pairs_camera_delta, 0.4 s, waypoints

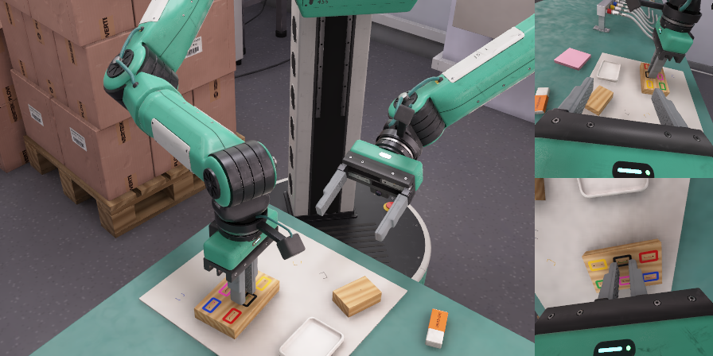R -35 161 973, 0 80 60, -56 50 -66, 15. L 123 59 990, -54 73 -41, -82 -35 46, 88. Camera 751, 0 -80 -60

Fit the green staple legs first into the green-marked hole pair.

R: position x=+1 y=+3 z=+2 | L: position x=+0 y=+0 z=+0
